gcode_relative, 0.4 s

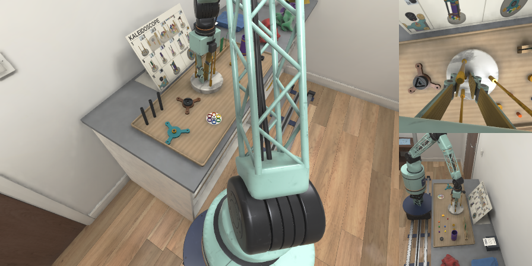R 679 -354 62, 0 0 -100, 9 -100 0, 23. Base. Camera 37 166 718, 46 -35 -82, -61 -79 0

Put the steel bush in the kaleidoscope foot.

G91 G1 X0.1 Y-0.1 Z-0.6 A0.0 B0.0 C0.0 S33.7
